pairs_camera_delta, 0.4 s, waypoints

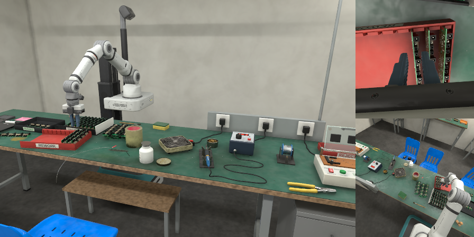R -601 35 1495, -1 96 29, 99 5 -11, 20. Base. Camera 569, 0 -95 -30

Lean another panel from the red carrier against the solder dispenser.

position x=+1 y=+14 z=+3 rotation rx=+0.1 ry=+0.1 rz=-0.5 | base forward=+0 left=+0 turn_left=+0.0
